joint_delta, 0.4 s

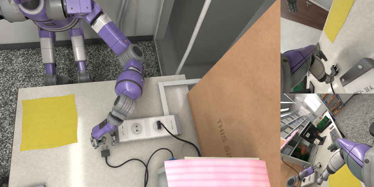R joints 78 31 2 122 68 -88 91, 544 -129 271, 14 96 -25, 94 -21 -26, 96, tips 15 -12 123, 21 106 124, 4 106 125, -13 107 122. L joints 90 42 -33 80 81 -69 -81, 677 232 52, 57 3 -82, -6 100 0, 37, tips 15 -11 124, 15 -82 125, 6 -44 74, -10 -40 66. Torso joints 250. Camera 852 292 958, -39 13 -91, 14 99 8

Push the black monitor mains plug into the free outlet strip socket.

L503464492422498519437490t500494500i500509500m500500500r500500500
